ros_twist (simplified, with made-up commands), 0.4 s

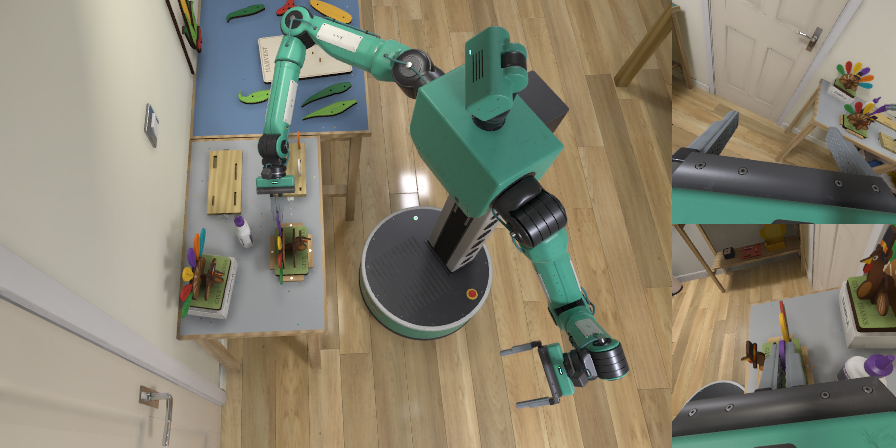R 552 -213 207, 39 70 -60, 87 -49 -1, 5. L 319 520 403, 82 -35 -45, -29 -94 19, 110. Base. Camera 776 442 1734, -22 -33 -92, -85 53 1

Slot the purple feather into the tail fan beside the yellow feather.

right_twist: {linear: {x: 0.001, y: 0.002, z: -0.012}, angular: {x: -0.01, y: -0.02, z: 0.00}}
right_gripper: {position: 0.001}
left_twist: {linear: {x: 0.000, y: 0.000, z: 0.000}, angular: {x: 0.00, y: 0.00, z: 0.00}}
left_gripper: {position: 0.110}
cmd_vel: {linear: {x: 0.000, y: 0.000}, angular: {z: 0.000}}
